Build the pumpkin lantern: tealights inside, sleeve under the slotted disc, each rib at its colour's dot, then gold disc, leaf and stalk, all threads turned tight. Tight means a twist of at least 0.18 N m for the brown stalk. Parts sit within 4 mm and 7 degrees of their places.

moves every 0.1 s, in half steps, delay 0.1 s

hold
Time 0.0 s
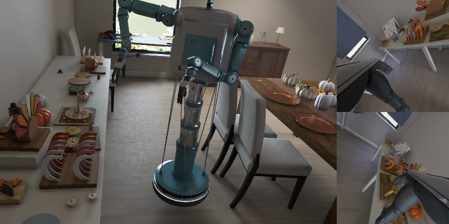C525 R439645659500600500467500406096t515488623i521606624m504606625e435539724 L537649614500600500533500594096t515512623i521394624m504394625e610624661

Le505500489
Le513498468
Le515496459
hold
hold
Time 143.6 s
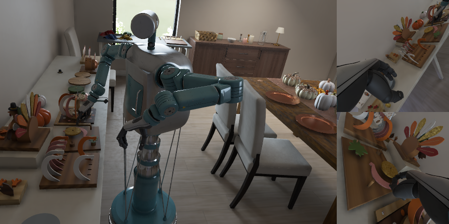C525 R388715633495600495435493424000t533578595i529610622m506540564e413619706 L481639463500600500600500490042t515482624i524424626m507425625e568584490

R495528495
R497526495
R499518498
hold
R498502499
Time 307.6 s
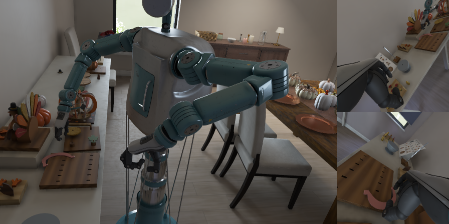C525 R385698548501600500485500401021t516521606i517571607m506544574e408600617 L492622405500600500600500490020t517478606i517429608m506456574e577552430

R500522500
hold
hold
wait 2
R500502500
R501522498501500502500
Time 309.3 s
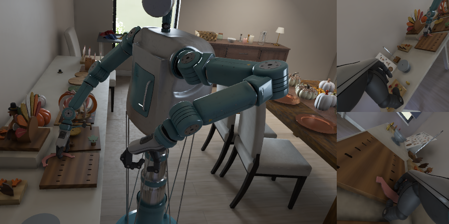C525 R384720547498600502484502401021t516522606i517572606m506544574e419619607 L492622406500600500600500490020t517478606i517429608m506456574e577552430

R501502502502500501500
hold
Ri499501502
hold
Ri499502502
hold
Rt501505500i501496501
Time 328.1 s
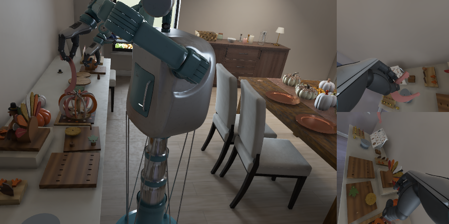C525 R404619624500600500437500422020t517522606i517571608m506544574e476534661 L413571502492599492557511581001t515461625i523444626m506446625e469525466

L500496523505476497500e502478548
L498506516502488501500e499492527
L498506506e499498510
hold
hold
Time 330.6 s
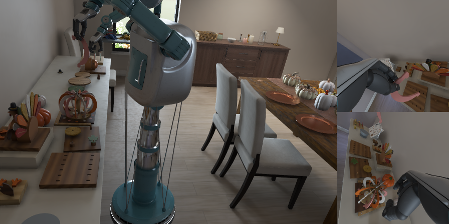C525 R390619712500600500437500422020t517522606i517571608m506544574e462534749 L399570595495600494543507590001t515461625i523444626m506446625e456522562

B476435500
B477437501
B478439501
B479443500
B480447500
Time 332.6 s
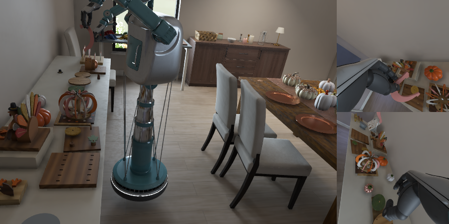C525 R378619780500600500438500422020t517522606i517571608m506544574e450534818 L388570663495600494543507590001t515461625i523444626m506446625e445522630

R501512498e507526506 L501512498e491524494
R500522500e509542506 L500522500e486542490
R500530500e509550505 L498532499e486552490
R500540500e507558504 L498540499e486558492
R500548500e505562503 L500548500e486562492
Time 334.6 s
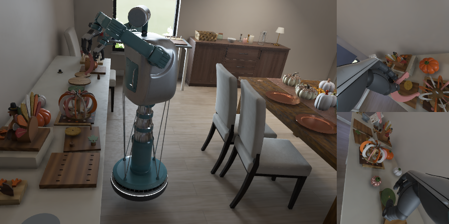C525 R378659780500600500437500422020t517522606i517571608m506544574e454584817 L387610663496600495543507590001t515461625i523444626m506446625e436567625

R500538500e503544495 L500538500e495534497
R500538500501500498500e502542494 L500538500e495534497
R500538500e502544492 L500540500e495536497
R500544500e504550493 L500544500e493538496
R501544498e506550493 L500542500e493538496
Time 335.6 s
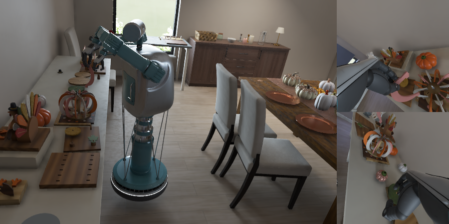C525 R378679780501600500438500422020t517522606i517571608m506544574e457609813 L387631663496600495543507590001t515461625i523444626m506446625e433585623

R500510500e507522496 L502508501499500502500e500510500
Re502508501
hold
R500502500 L500502500
hold
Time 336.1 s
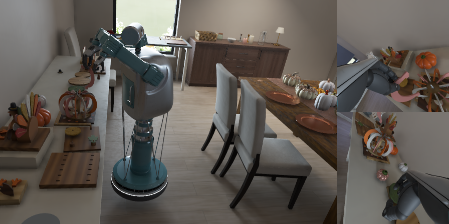C525 R378681780500600500438500422020t517522606i517571608m506544574e458612813 L388632663495600494543507590001t515461625i523444626m506446625e433586623

hold
L502496499
L505496497e510486501
L508522494501500498500e515480500
L508558492e510486501
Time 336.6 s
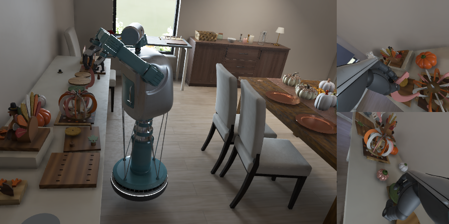C525 R378681780500600500438500422020t517522606i517571608m506544574e458612812 L389633662495600494543507590001t515461625i523444626m506446625e434584623

L506588491499498496500e494510498
L503606495e472542495
L497612497502500494500e458566493
L492612500501500496500e455582492
L489606503e455592496
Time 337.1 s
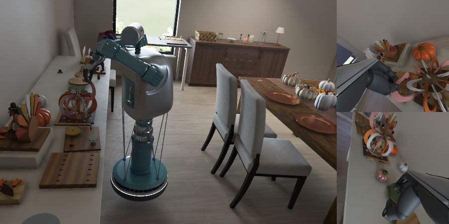C525 R378681780500600500438500422020t517522606i517571608m506544574e458612812 L389659661499600494543505590001t515461625i523444626m506446625e428595622

Re502500501 L488598505e460602495
L489574503500500500500e471592494
L493552502e483568493
L496530501e492536500
L498514501
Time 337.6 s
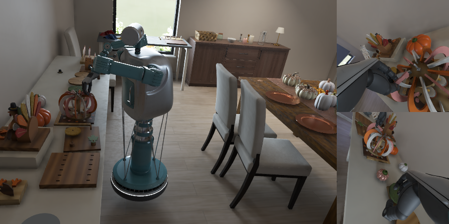C525 R378681780500600500438500422020t517522606i517571608m506544574e458612812 L387677662499600494543506590001t515461625i523444626m506446625e421615621

L499506502
L500502500
hold
hold
hold
L496504499500498500500
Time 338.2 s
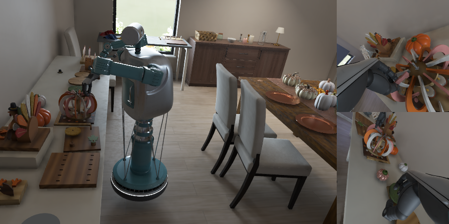C525 R378681780500600500438500422020t517522606i517571608m506544574e458612812 L387678662499600494543506590001t515461625i523444626m506446625e421615621

L494508498
L496512501
L498514501e496522501
L500510500
L501504498501500498500
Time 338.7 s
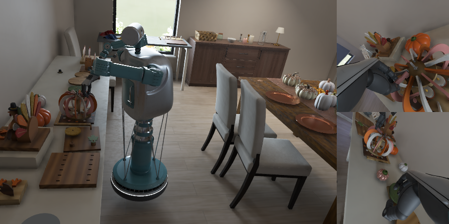C525 R378681780500600500438500422020t517522606i517571608m506544574e458612812 L386680662499600494542505591001t515461625i523444626m506446625e420619621

hold
hold
hold
L500502500
L502504501
L502508501501500502500
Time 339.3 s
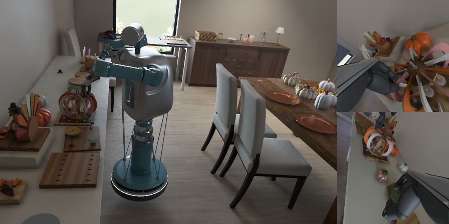C525 R378681780500600500438500422020t517522606i517571608m506544574e458612812 L386681662500600494542505591001t515461625i523444626m506446625e420619621

L500510500
L500512500
L500514500e498520499
Le498520499
hold
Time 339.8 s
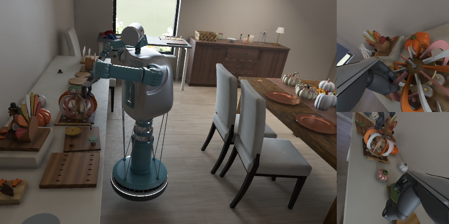C525 R378681780500600500438500422020t517522606i517571608m506544574e458612812 L386683662499600495542505591001t514461625i523444626m506446625e420622621

hold
hold
hold
L500496500
L500492500
hold
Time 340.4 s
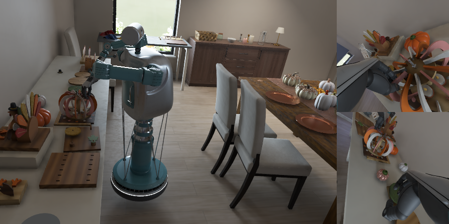C525 R378681780500600500438500422020t517522606i517571608m506544574e458612812 L386682662499600495542505591001t514461625i523444626m506446625e420622620

hold
hold
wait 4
L497500503497496497500
L497500505497494497500
L497506503497496497500
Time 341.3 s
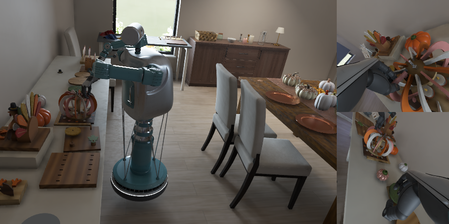C525 R378681780500600500438500422020t517522606i517571608m506544574e458612812 L386682662500600494540506592001t514461625i523444626m506446625e420622622

L498510499
L500512500
L500512500
L500510500
hold
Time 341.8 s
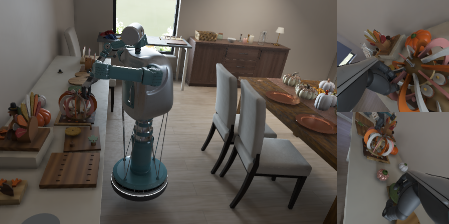C525 R378681780500600500438500422020t517522606i517571608m506544574e458612812 L386684662501600493539506592001t514461625i523445625m506446625e419623623

hold
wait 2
L498498499
L500494500
L500494500
hold
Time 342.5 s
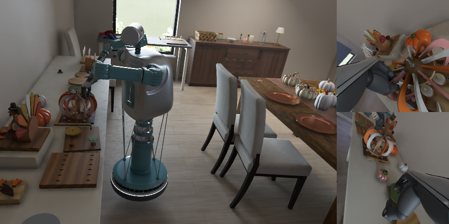C525 R378681780500600500438500422020t517522606i517571608m506544574e458612812 L386684662501600493539506592001t514461625i523445625m506446625e419623623

hold
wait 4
L498500499501502498500
L498500499499504498500
L498504499499502498500
L499510502e500514500
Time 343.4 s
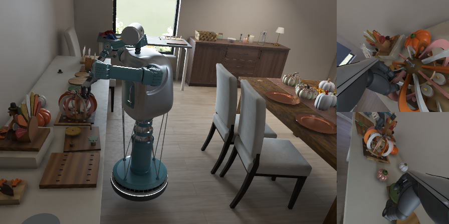C525 R378681780500600500438500422020t517522606i517571608m506544574e458612812 L385684662502600492541506591001t514461625i523445625m506446625e419623623

L500512500e499526498
L500512500e499526498
hold
hold
L500502500
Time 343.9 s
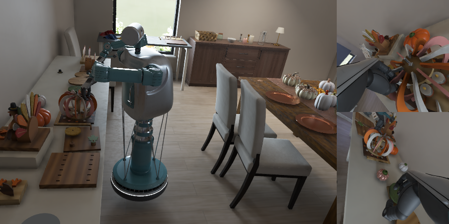C525 R378681780500600500438500422020t517522606i517571608m506544574e458612812 L385686662503600492541506591001t514461625i523445625m506446625e419627623

hold
hold
L500500500t500497499i500501499m500502499
Lt500501500i500499500m500501500
L500498500m500499500
Lt500501500i500498500m500498500
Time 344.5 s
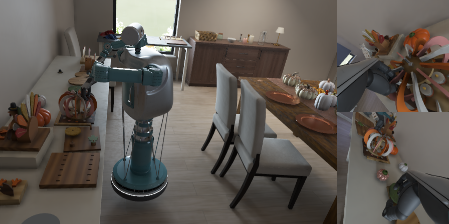C525 R378681780500600500438500422020t517522606i517571608m506544574e458612812 L385686662503600492541506591003t514463625i523445625m506445626e419627623

L500496500t500502500i500497500m500497500
L500492500t500503500i500497500m500497500
L500476500t500504500i500496500m500495500
L500452500t501503500e502464499
L500420500e508430500
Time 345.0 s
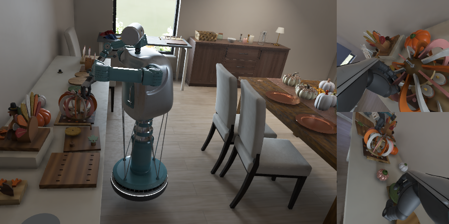C525 R378681780500600500438500422020t517522606i517571608m506544574e458612812 L385681662503600492541506591012t514467625i523440625m506440625e419623622

L500394500e513410506
Re502500501 L500380500e525388509
L500380500e539372517
L500376500e548376521
L502378501e555388525
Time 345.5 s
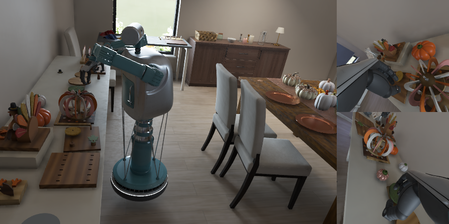C525 R378681780500600500438500422020t517522606i517571608m506544574e458612812 L385651662502600492541506591013t515467625i523439625m506439626e427595625

L500380500e551412524
L500386500m501500500e549428526
L500410500e536452520
L500438500e521472514
L498470499
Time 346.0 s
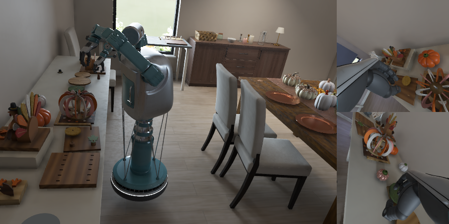C525 R378681780500600500438500422020t517522606i517571608m506544574e458612813 L386625662503600492541506591013t515467625i523439625m507439625e438578631

L498490499
L500500500
hold
hold
L499500496
L493496480502500501500
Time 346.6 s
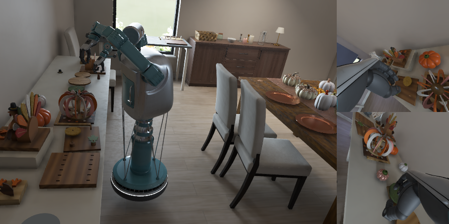C525 R378681780500600500438500422020t517522606i517571608m506544574e458612813 L385624662503600492541506591013t515467625i523439625m507439625e438578631

L482490450503500503500
L476486413505498503500
L472486379505496503500
L475490355505496503500
L482498342505494503500
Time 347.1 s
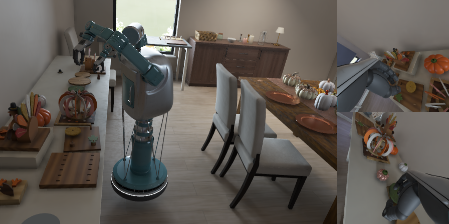C525 R378681780500600500438500422020t517522606i517571608m506544574e458612813 L379621638500600497539503592013t515467625i523439625m507439625e442579613

L494506343503494503500
L503514358501494502500
L508516386
L509512422500498500500
L506508462
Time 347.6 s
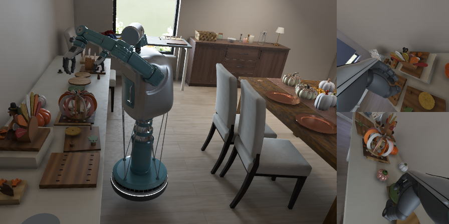C525 R378681780500600500438500422020t517522606i517571608m506544574e458612813 L379624605499600499535501594013t515467625i523439625m507439625e451586593

L503502488
hold
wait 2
Lt500505500i501495501m500495500
L499508502t500511500i501489501m500489500
L499544502t500516500i500485500m500485500
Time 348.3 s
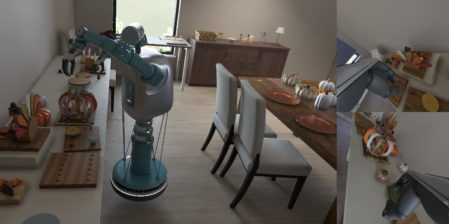C525 R378681780500600500438500422020t517522606i517571608m506544574e458612813 L379624604499600499535502594023t515472625i524434626m507434625e452586592

L500584500t500518500i500483500m500483500e494528482
L501610498t500518500i500482500m500483500e492538477
L500618500t500518500i500482500m500483500e485546479
L500622500t500518500i500483500m500483500e482550481
L500622500t500517498i500485499m499482500e479554484
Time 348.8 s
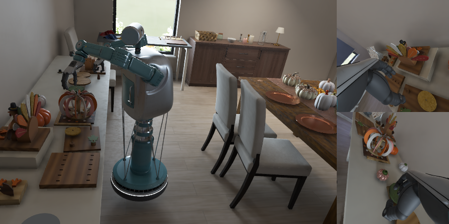C525 R378681780500600500438500422020t517522606i517571608m506544574e458612812 L379648604499600499535502594073t515497625i524408626m507409626e448596587

L500622500t500512498i500490499e478554488
L500622500i500494498m500493499e478558490
L500622500e476560496
L500622500e475562500
L500618500e477564502
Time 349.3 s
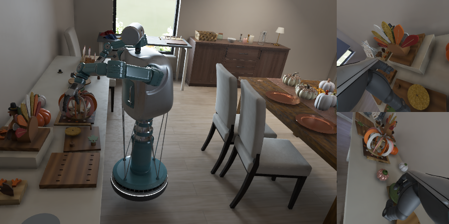C525 R378681780500600500438500422020t517522606i517571608m506544574e458612813 L379680604499600499535501594096t515512623i524398625m507394625e442611585

L500612500i500496499e478564504
L500588500e481550507
L500562500
L500530500
hold
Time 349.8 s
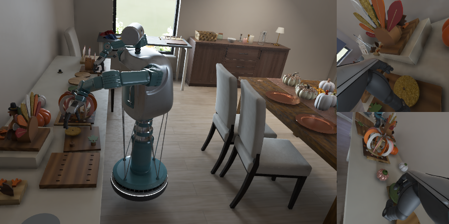C525 R378681780500600500438500422020t517522606i517571608m506544574e458612812 L379703604499600499535501594096t515512623i524394624m507394625e439623586

L500500500
hold
hold
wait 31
L500514500
L501528498499500498500
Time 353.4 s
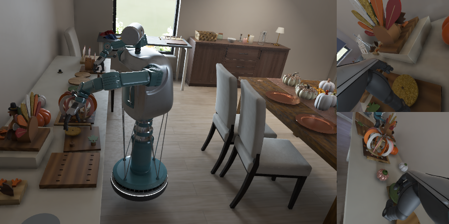C525 R378681780500600500438500422020t517522606i517571608m506544574e458612812 L379704604499600499535502594096t515512623i524394624m507394625e438624586

L501538498
L499540498498500499500
L500538500
L501530498
L500518500
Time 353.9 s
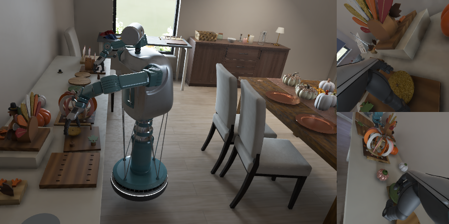C525 R378681780500600500438500422020t517522606i517571608m506544574e458612812 L379713603500600498535502594096t515512623i524394624m507394625e437630588

hold
hold
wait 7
Lt500492501i500506501m500505500
Lt500491501i500507501m500506500
Lt500492501i500507501m500506500
